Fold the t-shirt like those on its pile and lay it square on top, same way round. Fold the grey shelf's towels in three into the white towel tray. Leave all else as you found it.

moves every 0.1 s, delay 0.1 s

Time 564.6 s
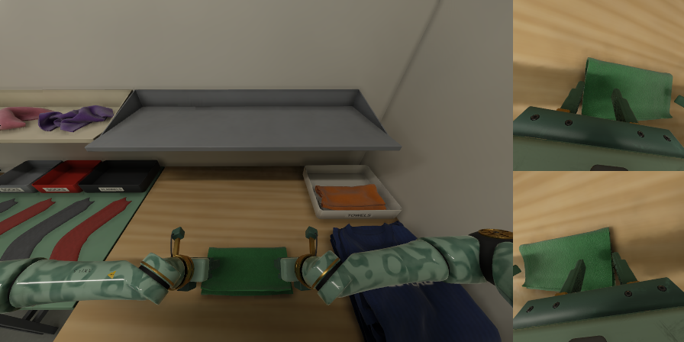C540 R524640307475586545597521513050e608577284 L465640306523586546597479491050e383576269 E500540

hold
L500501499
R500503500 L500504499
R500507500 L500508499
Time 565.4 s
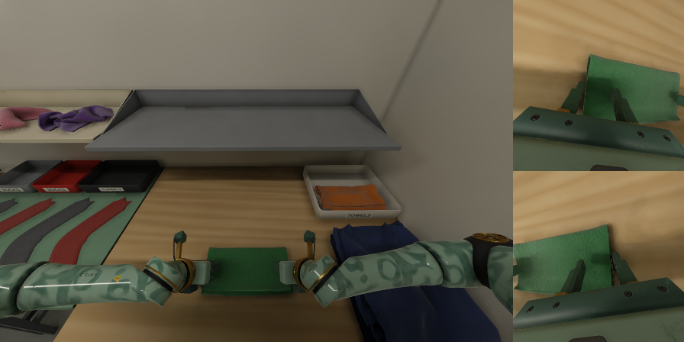C540 R523644307475586545597521513050e607579283 L465645306523586546597479491050e384578268 E500540

R500511499 L500511500
R500508500 L500508499
hold
R500501500
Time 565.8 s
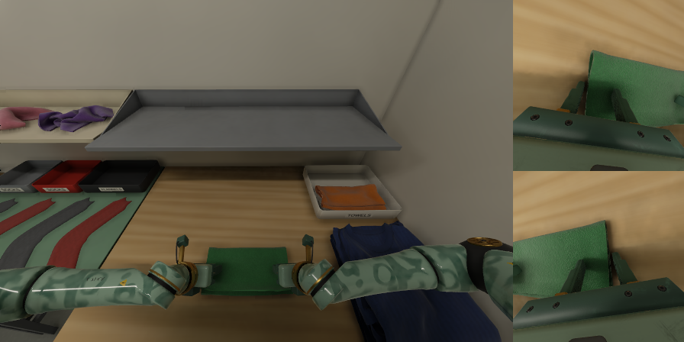C540 R523650307475586545597521513050e606581282 L465650306523586546597479490050e385580268 E500540

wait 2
R498501500500500500478 L502501500500500500478
R497501500 L503501500
R496501500 L504501500
R497500500 L503500500500500500497
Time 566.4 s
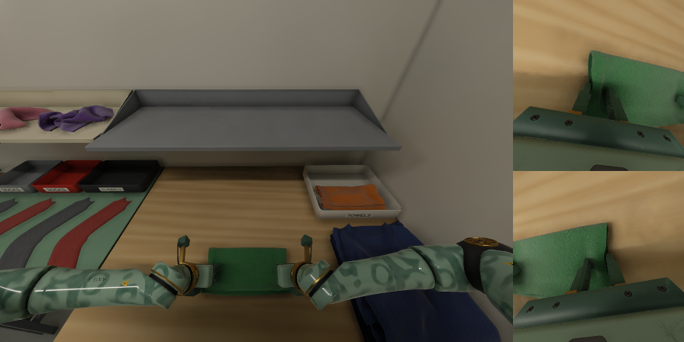C540 R522650307475586545597521513028e605582283 L466650306523586546597479490029e386581268 E500540

L503500500500500500490
hold
L500501500500500500509
hold
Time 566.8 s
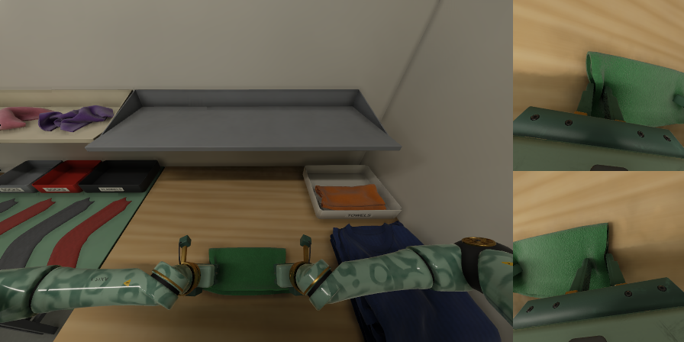C540 R522650307475586545597521513028e605582283 L467650306523586546597479491019e387581269 E500540

hold
L500500500
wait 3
R499501500500500500490 L501500500500500500490
R498501499500500500490 L502500500500500500490
R497501499500500500490 L502501500500500500490e502499504
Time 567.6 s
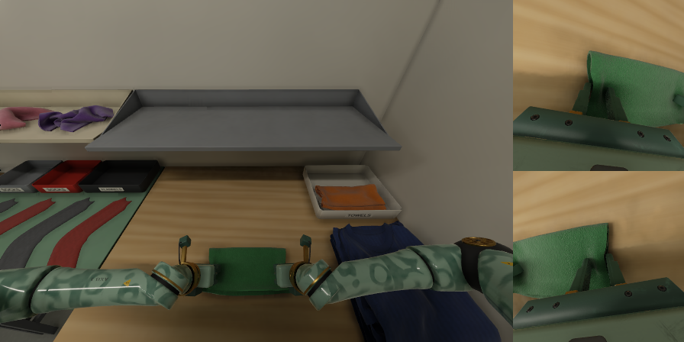C540 R522650307475586545597521513027e605582283 L467651306523586546597479490024e387581269 E500540

R497501500500500500490 L502501500500500500491
R498501500499500500491 L502501500500500500492
R499502500499500500493 L502502500500500500494
R499502500500500500493 L501502500500500501494
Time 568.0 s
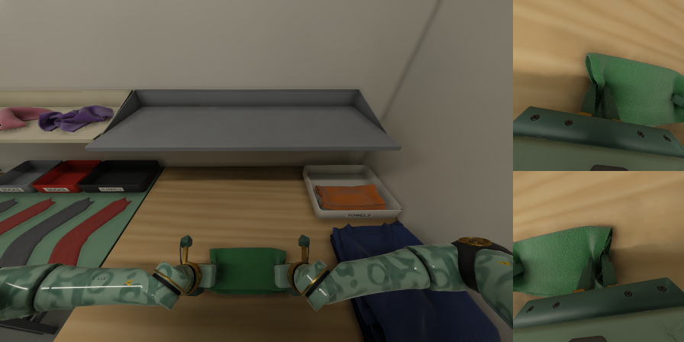C540 R520650307475586545597522513013e604582283 L468650306524585546597478490011e387581270 E500540

R499501500500500500493 L500502500500500501495
L500502500499500500495
R500502500500500499494
R500502500500500499494
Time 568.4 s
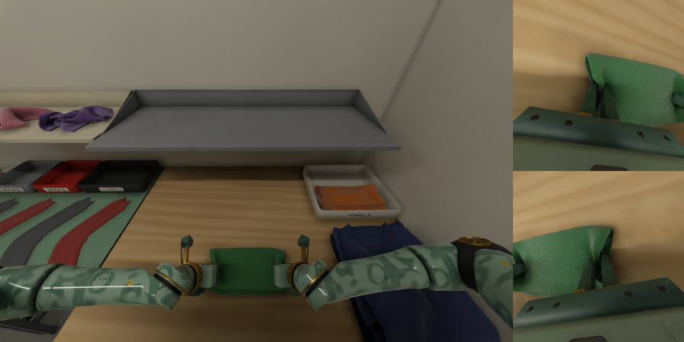C540 R520650307474585545597522513011e604583284 L468650307523585547597479490010e387581270 E500540

R500502500500500500494
hold
hold
R501498501499501499500 L500498500
R501493501500501499500 L500493501
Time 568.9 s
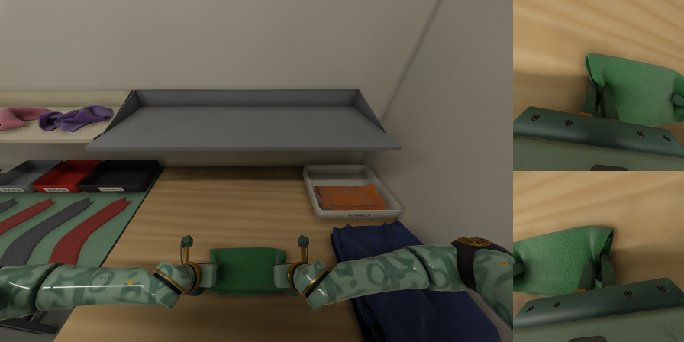C540 R520650307474585546597522514011e603583284 L468650307524586546597478490010e387581270 E500540

R500488502501501498500 L500488502501500501500
R500485503501501498500 L500485502
R500484503501501498500 L500484502501500500500
R501484502501501498500 L500484501
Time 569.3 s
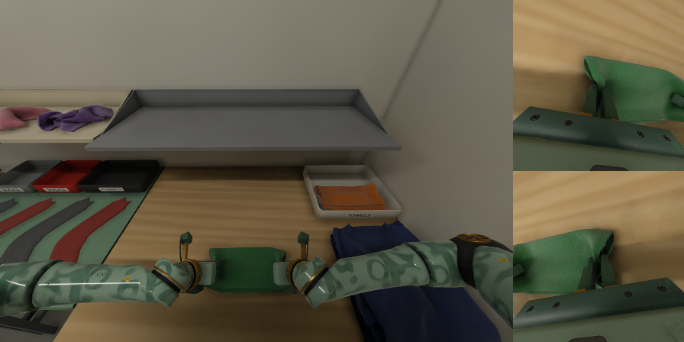C540 R520645308477586546597519512011e603581285 L468646307523585547597479490009e387580271 E500540

R501487502500501498500 L500487501501500500500
R500491501500501499500 L500491501
R500496500
R500498500 L500498500
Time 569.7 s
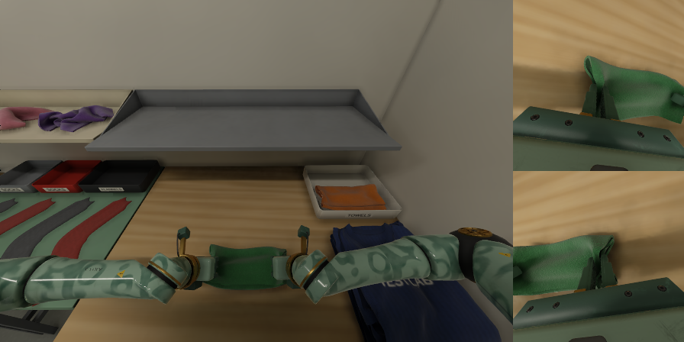C540 R520640308479586547598517511011e603579286 L469641308523585547597479490009e386578271 E500540

hold
hold
hold
R503494506501501498500 L503494505501500500500
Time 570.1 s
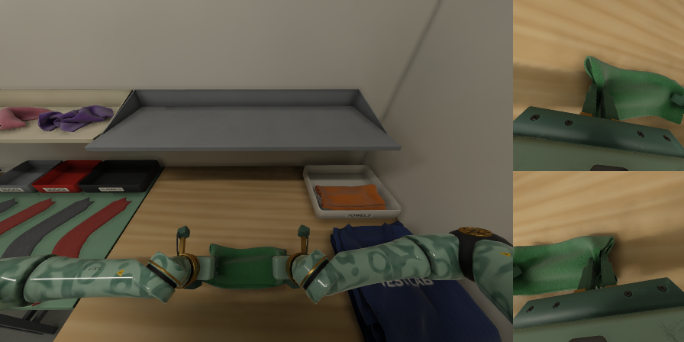C540 R520639309479586547598517511011e603579286 L469640308523585548597479490009e386577271 E500540

R507487513502502497500 L507487510502499500500
R510482520502502496500 L510482516502499500500
R513481524503503495500 L512480520503499500500
R515483526503503495500 L514482522503499500500
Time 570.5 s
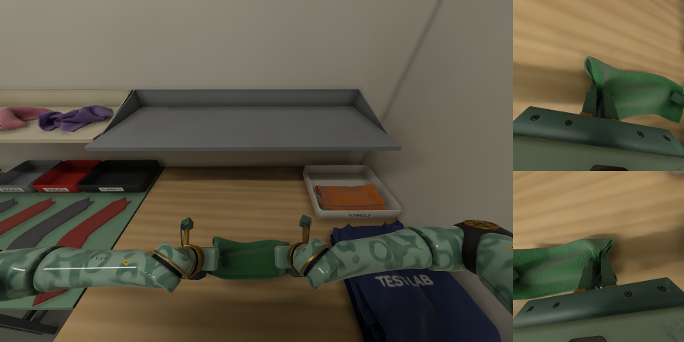C540 R523634315484585550599512509011e603576288 L472634313523583550597479490009e388577274 E500540

R516486527503503495500 L515485522503499500500
R517490528503503495500 L517488523503499501500
R518491529504503495500 L518491523503498501500
R519492529504502495500 L519492524503498500500
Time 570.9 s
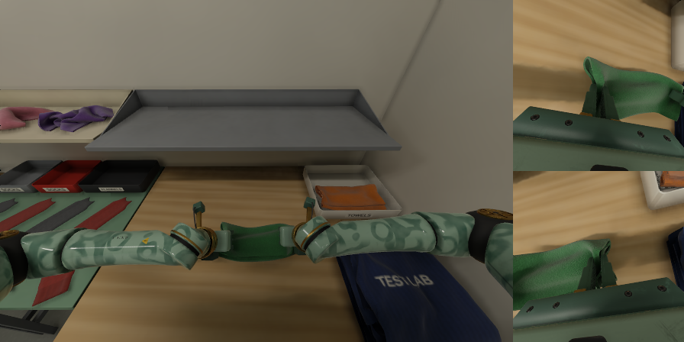C540 R530629327493584554600505505011e605570290 L479629323522581554598480491009e395576282 E500540

R520493528503502496500 L519493524503498500500
R521494529503502496500 L520494524
R521495529504502496500 L521495524502499500500
R521495529504502496500 L521495524503498500500
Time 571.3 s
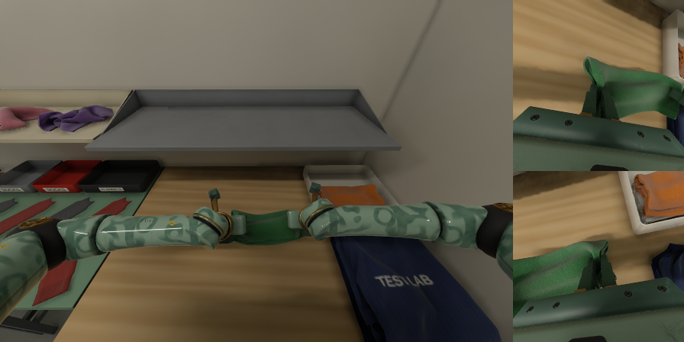C540 R538626340499581558600499503011e607566290 L487626334520580557598480493009e404576289 E500540

R521496529504502495500 L520496524503498500500
R520497529503502495500 L520497524503499500500
R520498528503503496500 L520498524503499500500
R520497528503503496500 L520498524503498500500
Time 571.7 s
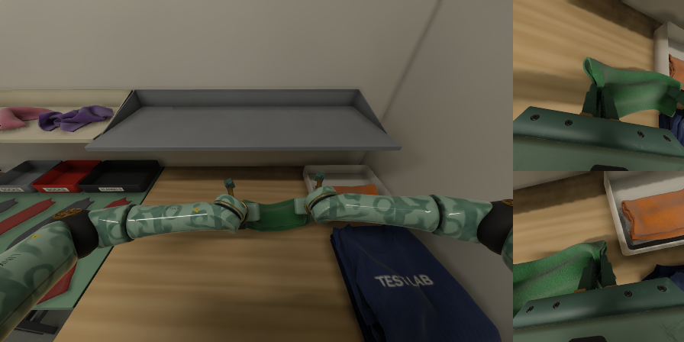C540 R547625352506578562600492500011e608564290 L496625344519577560598481494009e414576294 E500540

R520497528503503496500 L520498524503499500500
R520498528503503496500 L520498524503499501500
R521499528503503496500e495495505 L520498523
R520498528503503496500 L520498523502498500500
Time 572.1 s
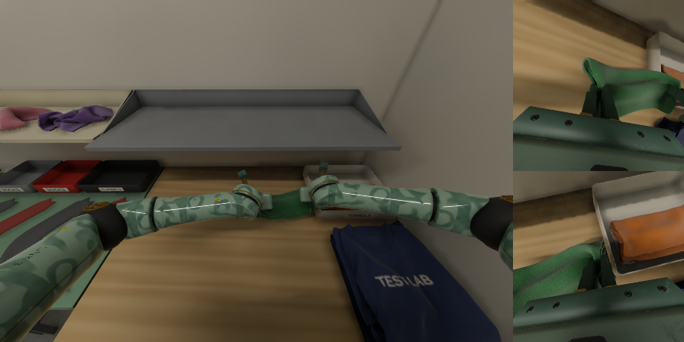C540 R556624365513575564599487495010e607563291 L505624355517575563598482495009e426576298 E500540

R519497527503503497500 L520498523503498500500
R516499521502503497500 L516499519503499500500
R511499514 L511499512
R505499507501501499500 L504500506
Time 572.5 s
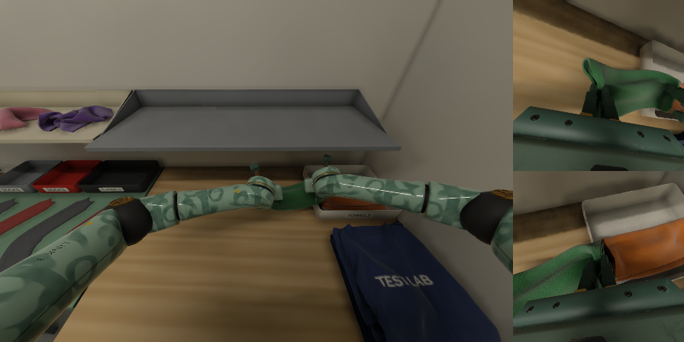C540 R562624375519573566598483491010e604561294 L512624363516574566598482497009e437575300 E500540

hold
L499500499
hold
hold
hold
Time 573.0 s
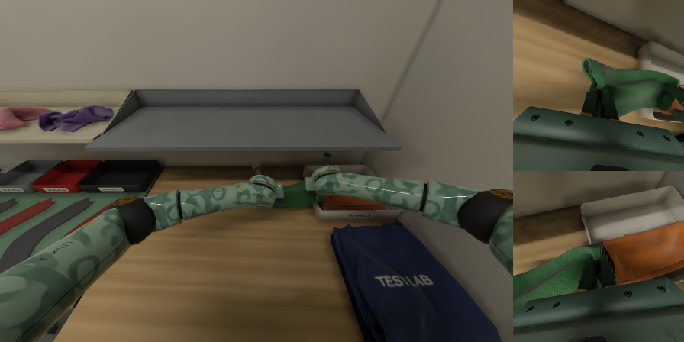C540 R564624377520572566598483490010e604562294 L514624365516573566598481496009e439575300 E500540

Re500509497
Re500521493
Re499529490
Re497531488
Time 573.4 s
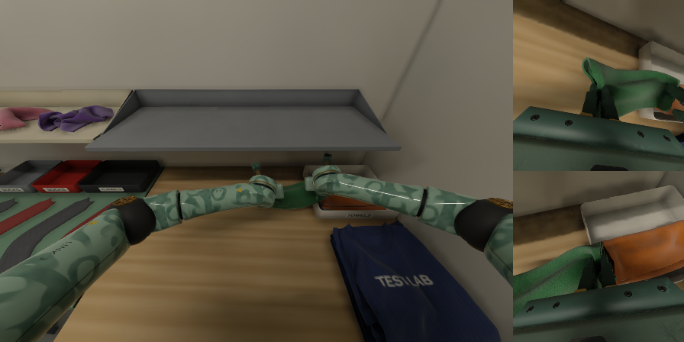C540 R563624376520573566598483490010e604566292 L514624365516573566598481496009e439575300 E500540

Re494531488
R500499500e492530488
Re489530488
Re486530488
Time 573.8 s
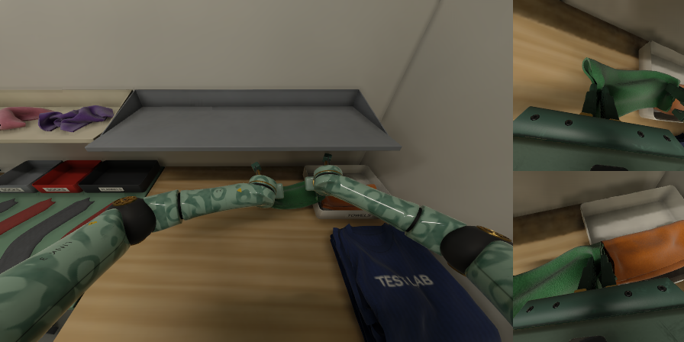C540 R563624377520573566598483490010e602578287 L514624365516573566598482496009e439575300 E500540

Re484530487
R500500499e481528488
Re478527488
Re475526488
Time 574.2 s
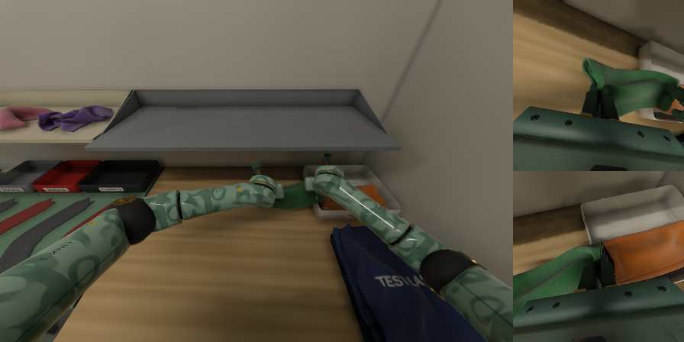C540 R563624377519573566598483490010e595591282 L514624365516573566598482496009e439575300 E500540

Re472524489
Re472520490
hold
hold
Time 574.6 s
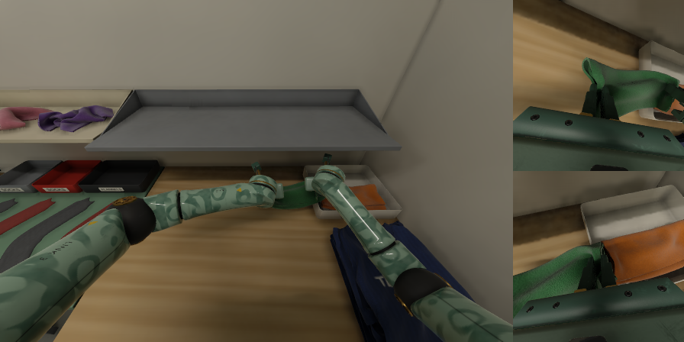C540 R564624377520572566598483490010e584601277 L514624365516573566598482496009e439575300 E500540

hold
hold
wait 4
B500499499
B500497498
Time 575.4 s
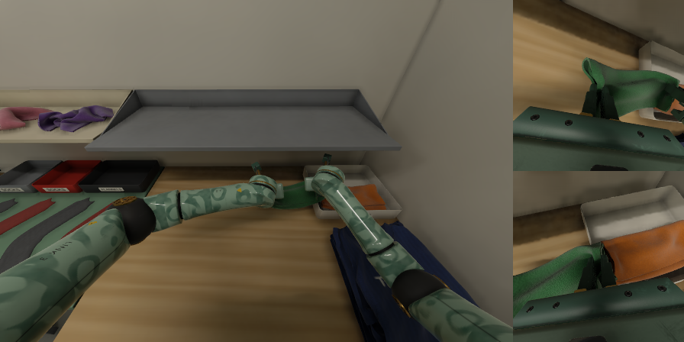C540 R564624377520572566598482490010e583602277 L514624365516573566598482496009e439575300 E500540

B501496496
B501494495
B501493493
B501492493
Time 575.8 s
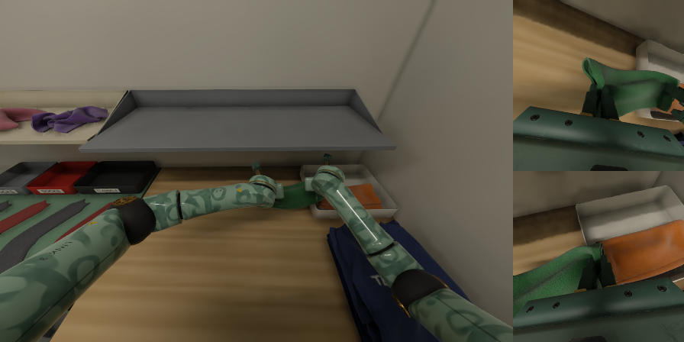C540 R564624377520572566598482490010e583602277 L514624365516573566598481496009e438575300 E500540

R501499499 B502491492
B502490492
B501490491
B501490490
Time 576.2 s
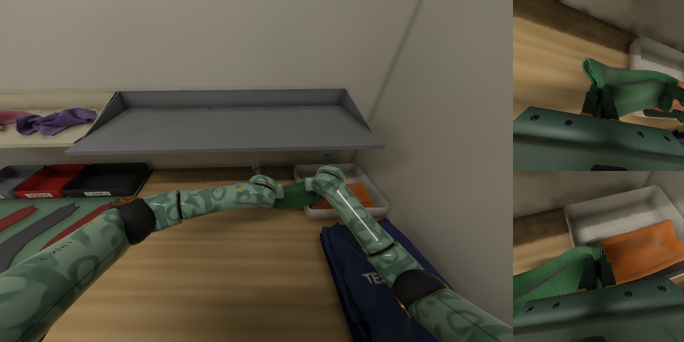C540 R564624376520572566598483490010e583602277 L514624365516573566598482496009e438575300 E500540

B502490490
B502490491
B501491492
B501491493
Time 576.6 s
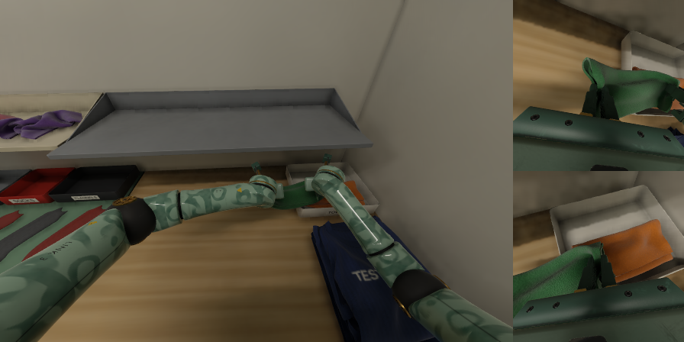C540 R564624376520572566598483490010e583602276 L514624365516573566598482497009e438575300 E500540

B501492494
B501494495
B501496496
B501497497
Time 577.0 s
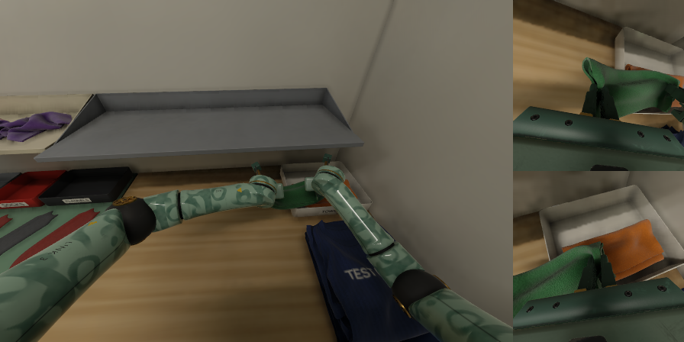C540 R564624376520572566598483490010e583602277 L513624365516573566598482497009e438575300 E500540

hold
B500499499
B500498498
B500497497
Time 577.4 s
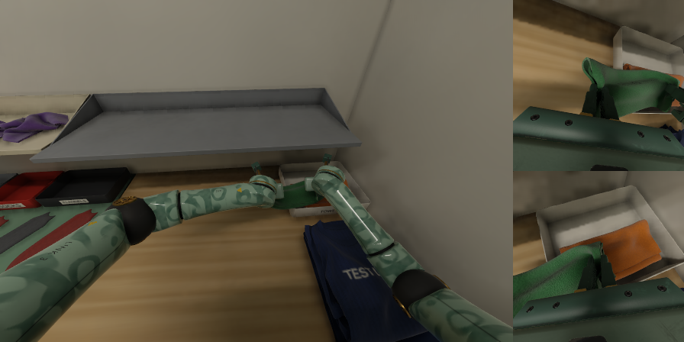C540 R564624376520572566598482490010e583602277 L514624365516573566598482497009e439575300 E500540

B500496497
B501495496
B501494494
B501493493
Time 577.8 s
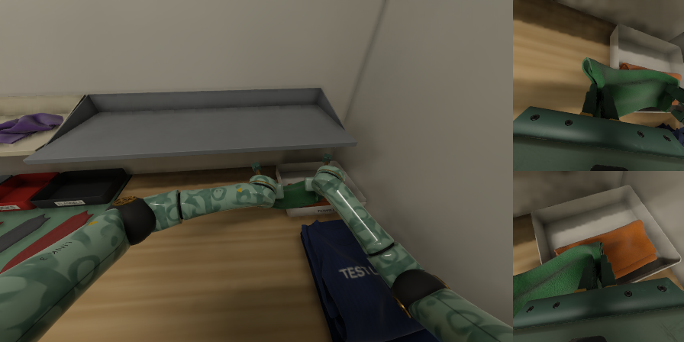C540 R564624377520572566598482490010e583602277 L514624365516573566598482497009e439575301 E500540

B501492493
B502491492
B502490491
B501489491
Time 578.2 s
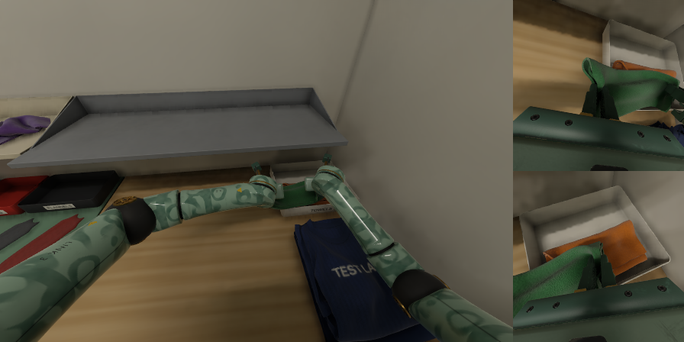C540 R564624377520572566598482490010e583602277 L514624365516573566598482497009e438575300 E500540

B501489491
B502490491
B502490490
B501490491
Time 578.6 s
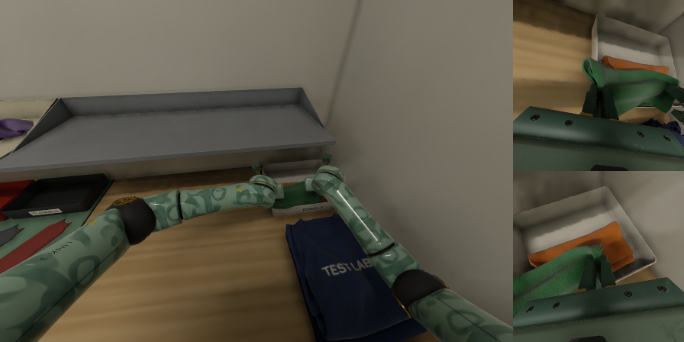C540 R564624377520572567598483490009e583602277 L514624365516573566598482497009e438575300 E500540

B501490491
B501491492
B501492493
B501493494
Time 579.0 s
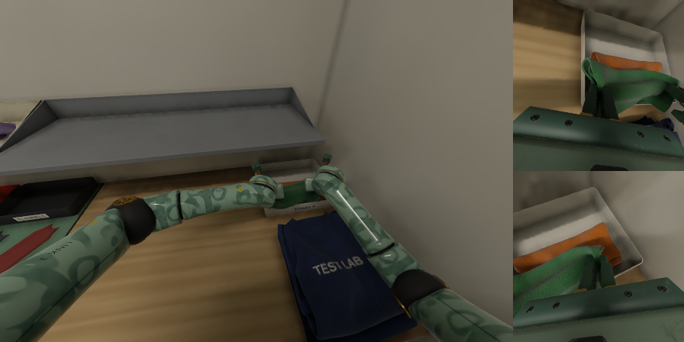C540 R564624377520572567598483490009e583602277 L513624365516573566598482497009e438575300 E500540

B501494495
B501495496
B501497497
B501498498
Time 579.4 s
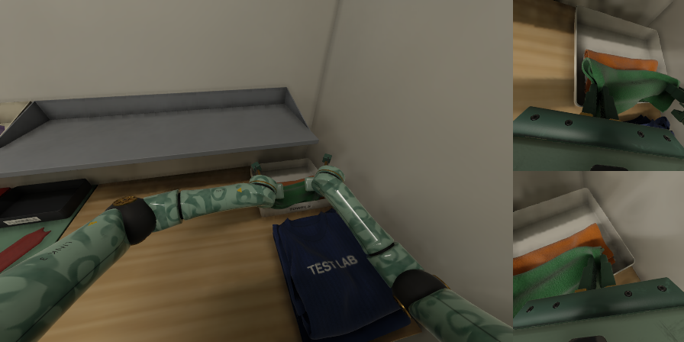C540 R564624377520572566598483490009e583602277 L513624365516573566598482497009e438575300 E500540

hold
hold
hold
hold
hold
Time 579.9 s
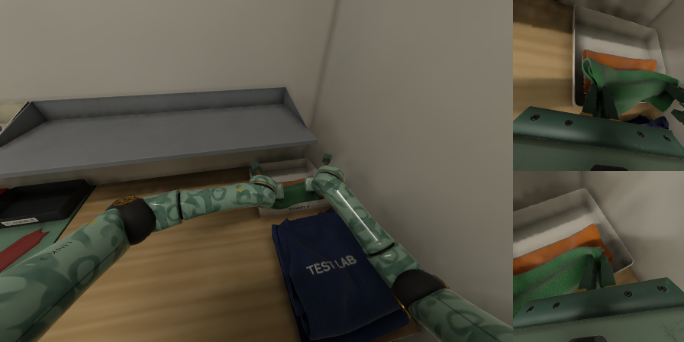C540 R564624377520572566598483490009e583602277 L514624365516573566598482497009e439575300 E500540

R501499504 L501499503
R502498508 L502498508501499500500
R503498512501500499500 L503498511
R503499514 L502499513
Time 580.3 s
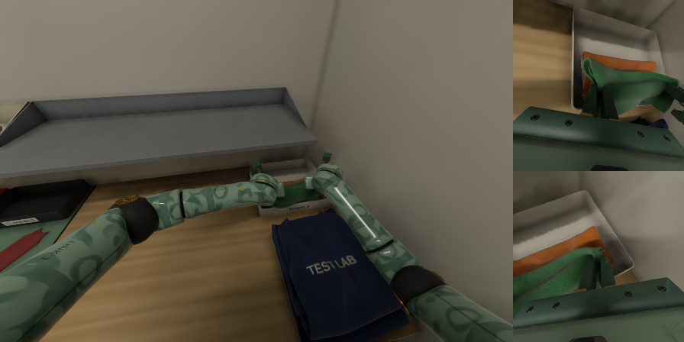C540 R564623378520572566598483490009e583601278 L514624367516573566598481497009e440574301 E500540

R503499515501500499500 L502499514501500500500
R502501513500500499500 L502500513501499501500
R502504512499500499500 L502505512500499501500
R502508512498500500500 L502509512499499501500
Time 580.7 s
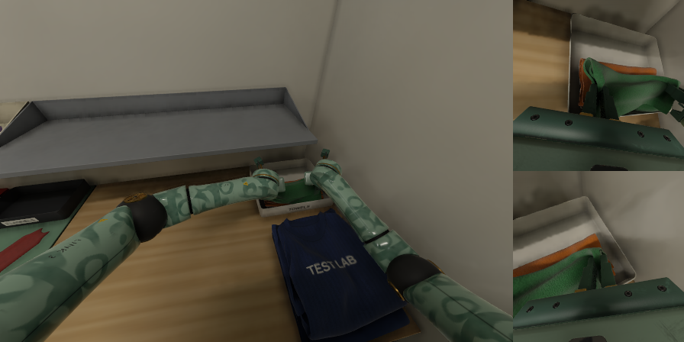C540 R565624385521571567598481490009e582597282 L515624373514573567598482498009e444573301 E500540

R502510512498499500500 L501511511
R501511510497499500500 L500511510498500500500
R500511509497499500500 L499512510497500500500
R499510509497498500500 L499511509497500500500
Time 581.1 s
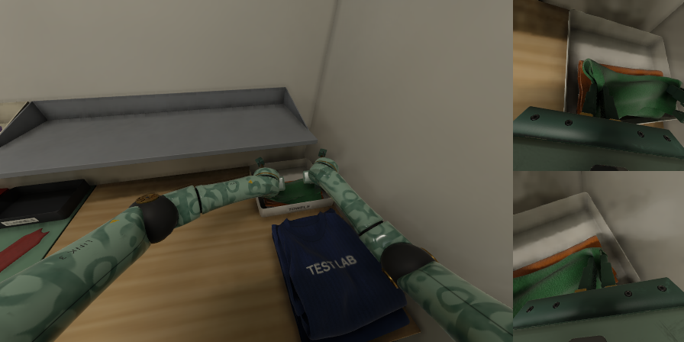C540 R566629390520574564598481491009e579594286 L516629378513574565598483500009e450573301 E500540

R500509507497498501500 L500509506497500500500
R500506504 L499506504
R500503501 L499503502
hold
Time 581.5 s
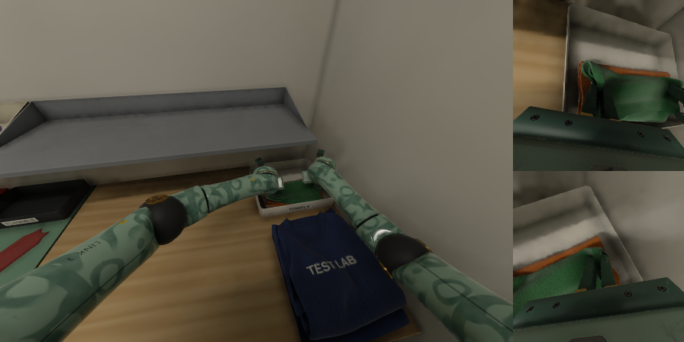C540 R565632393518576562598481494009e577591290 L515633381513577563598483500009e455573300 E500540

hold
hold
R500493500502500500500 L500494499501500500500
R500486501505500500500 L500489499503500500500
R500483501506500500500 L500486500505500501500
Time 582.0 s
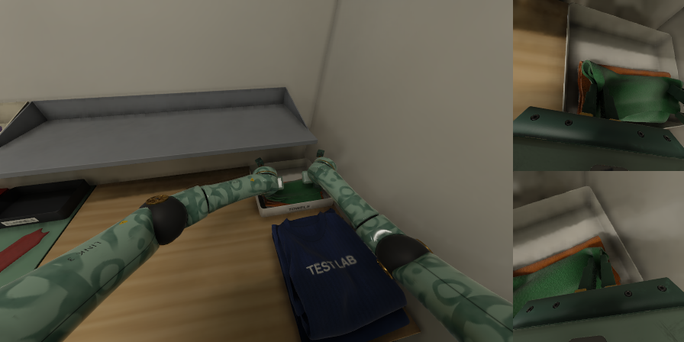C540 R565631393518576563598482494009e578591289 L515632381513576563598482500009e455573300 E500540

R500484500507500500500 L499486500505500501500
R500484500507500501500 L499487499505500501500
R500485500506500501500 L500488499504500500500
R500490500 L500492500503500500500
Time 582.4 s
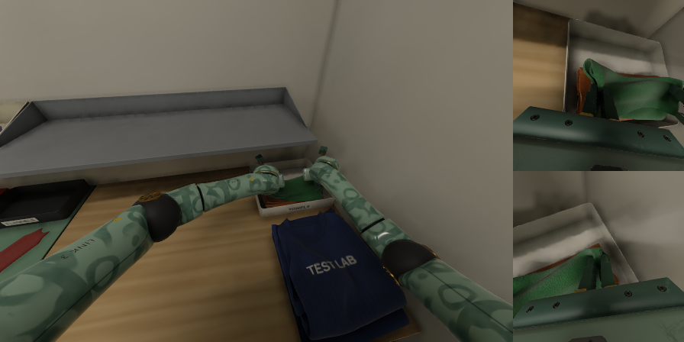C540 R565625393518570570598483492009e581593287 L515627381513572569599483499009e452572301 E500540

hold
hold
hold
hold
R499499504502500500500 L499499501501501501500
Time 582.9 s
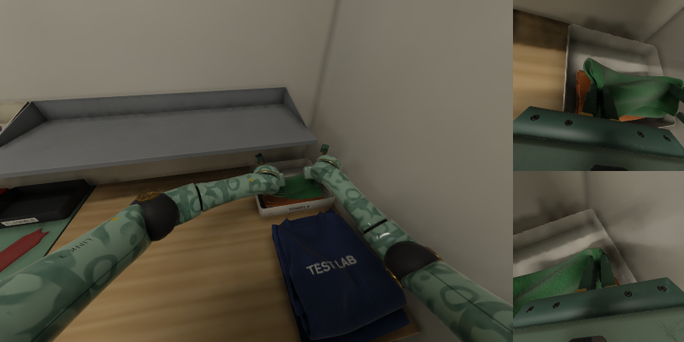C540 R565622393517568571598484492009e581593287 L515625381513570570599483499009e451572301 E500540

R498499508504500500500 L499499503502501501500
R497499512506500500500 L498499506503500501500
R496498514507500500500 L498499508503500501500
R496498514507500501500 L499499508504500500500
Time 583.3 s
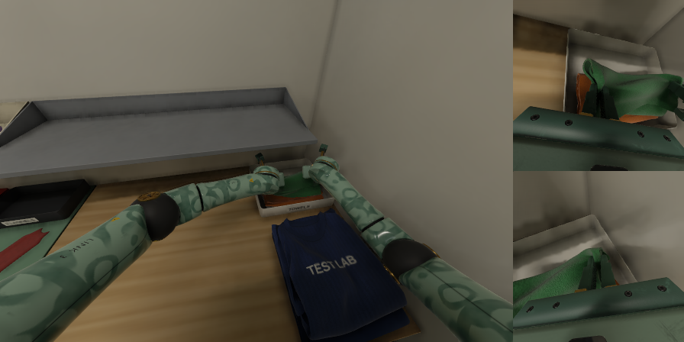C540 R564622397517563575598484491009e580592288 L515625383512568572599484498009e451572301 E500540

R497498514507500501500 L498499508504500500500
R497498514506500500500 L498499508504500501500
R496498514506500500500 L498499508504500501500
R496498514506500500500 L499499508504500501500
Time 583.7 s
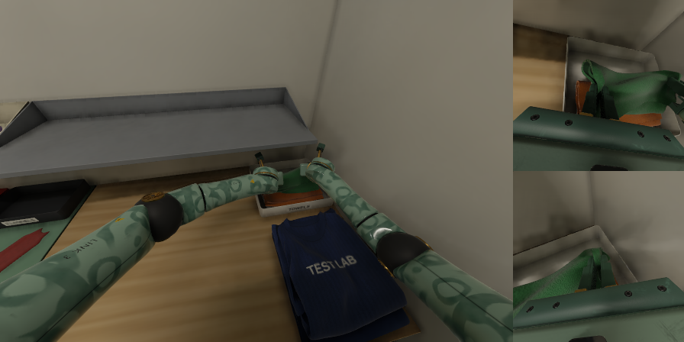C540 R563622404517556581598486489009e578590290 L514625387512564576599485497009e453572301 E500540

R497498514505500500500 L499499507503500501500
R498499511504500500500 L499499506503500500500
R498498507503500501500 L499499504502500500500
hold
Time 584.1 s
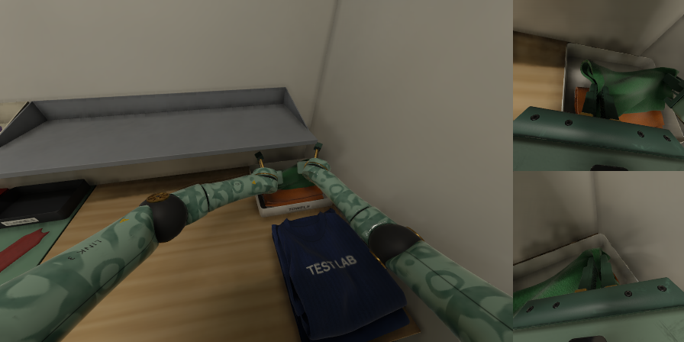C540 R561622409516551584599487489009e574587293 L514625390512560579599486496009e456572300 E500540

R500499500501500500500
hold
hold
R500499500
